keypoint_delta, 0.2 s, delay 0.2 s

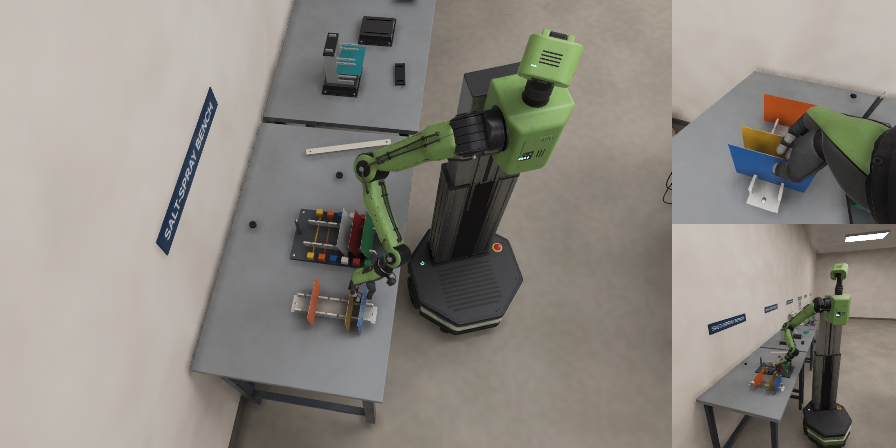R -47 1767 615, -6 90 -43, -97 5 23, 14, tips 15 32 125, 21 61 126, 4 61 125, -12 62 122. Base. Camera 1881, -7 89 45, 100 8 0

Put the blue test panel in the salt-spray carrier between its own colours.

R499516498494500504517500499t500505500i500494500m500495500r500494500 B500500500
